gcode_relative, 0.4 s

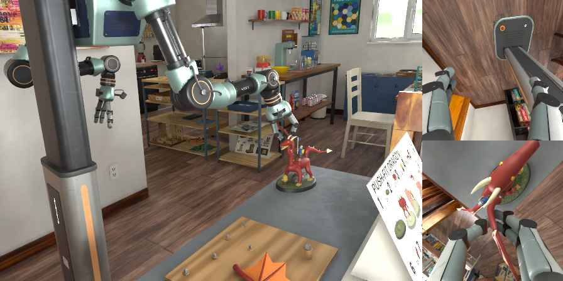R 557 -355 965, 37 -19 -91, -64 66 -40, 0, tips 0 -6 145, 12 7 146, -12 7 146. L 135 249 1007, -23 -1 -97, -15 -99 5, 126, tips 0 75 145, 12 -74 147, -12 -74 147. Base. Camera -453 -1045 1323, 64 71 -29, 73 -68 -3

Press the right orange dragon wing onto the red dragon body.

T1 G91 G1 X-0.3 Y0.0 Z-8.4
